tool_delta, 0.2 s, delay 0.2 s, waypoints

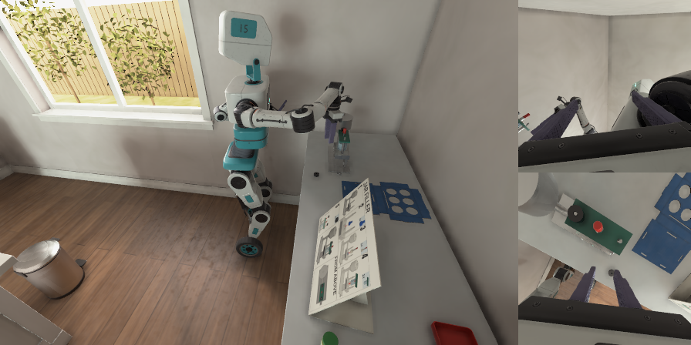R 334 616 1095, 1 100 0, 16 0 -99, 43. L 79 495 1458, 39 -77 -51, -76 -58 30, 128. Base. Camera 823, -3 60 80, 100 6 0

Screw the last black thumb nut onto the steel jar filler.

R475516530500499465500 L500500500 B500500500
